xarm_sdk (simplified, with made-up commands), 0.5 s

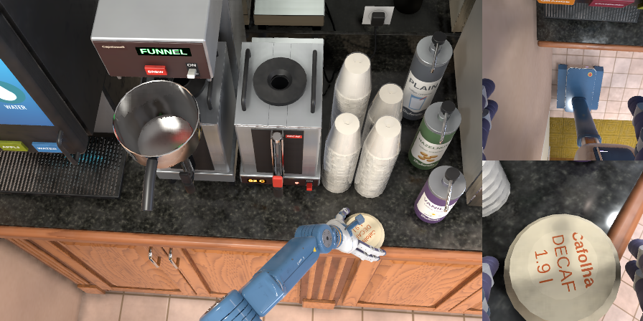R 610 -751 20, 33 -55 -77, -82 -57 6, 126, tips 0 -74 146, 12 72 147, -12 72 147. L 550 225 488, 0 0 -100, 0 -100 0, 126, tips 0 75 145, 12 -74 147, -12 -74 147. Camera 142 -586 1513, 40 10 -91, 8 -99 -8
right.set_servo_cartesian([609.6, -750.6, 20.2, 175.4, -39.7, -52.0])
right.set_gripper_position(850)
right.move_thumb(0.0, -73.9, 145.7)
right.move_index(11.5, 72.3, 147.0)
right.move_middle(-11.5, 72.0, 146.7)
left.set_servo_cartesian([550.5, 225.0, 488.1, 180.0, 0.1, 0.0])
left.set_gripper_position(850)
left.move_thumb(0.0, 75.1, 145.4)
left.move_index(11.5, -74.1, 146.5)
left.move_middle(-11.5, -74.1, 146.5)

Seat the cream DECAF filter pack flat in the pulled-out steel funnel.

right.set_servo_cartesian([609.7, -750.9, 20.0, 175.3, -39.7, -52.0])
right.set_gripper_position(682)
right.move_thumb(0.0, -61.6, 146.3)
right.move_index(11.5, 61.2, 147.0)
right.move_middle(-11.5, 57.0, 147.3)
left.set_servo_cartesian([550.9, 225.1, 488.0, 180.0, 0.1, 0.0])
